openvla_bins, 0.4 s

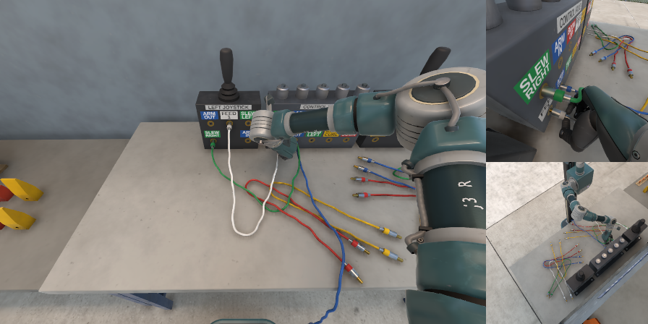R 129 -51 704, -15 22 96, 99 11 13, 2, tips 17 34 107, 18 59 109, 7 44 69, -10 40 61, -21 40 55. Base. Head 0 47. Camera 520, 0 -68 -73

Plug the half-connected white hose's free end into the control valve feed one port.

126 118 136 128 128 128 0 128 128 128 128 128 128 128 128 124 128 129 125 128 128 127 128 128 128 128 128
